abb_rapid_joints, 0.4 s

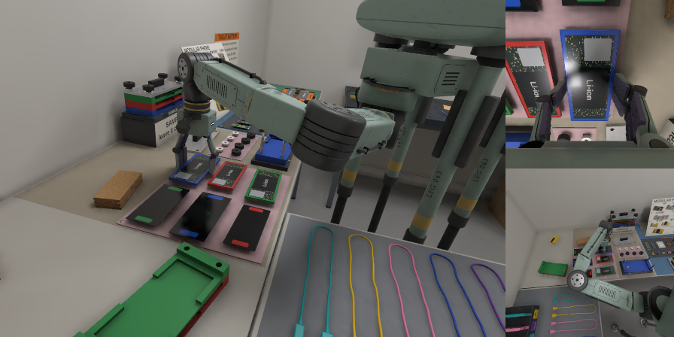R joints -31 99 81 109 -101 -95 54, 648 -195 24, 0 0 -100, 72 -69 0, 76. Torso joints 605. Base. Camera 867 466 381, -45 -76 -46, -88 47 9
MoveAbsJ [-30.6,98.6,81.2,109.0,-101.1,-95.4,54.2], vmax, fine, tool0;
g_MoveTo 75.6;
Set_torso [604.7];
Set_base [0.0,0.0,0.0];

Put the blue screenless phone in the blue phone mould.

MoveAbsJ [-30.3,102.1,77.0,106.7,-105.5,-98.5,54.8], vmax, fine, tool0;
g_MoveTo 69.9;
Set_base [-0.3,0.0,0.0];
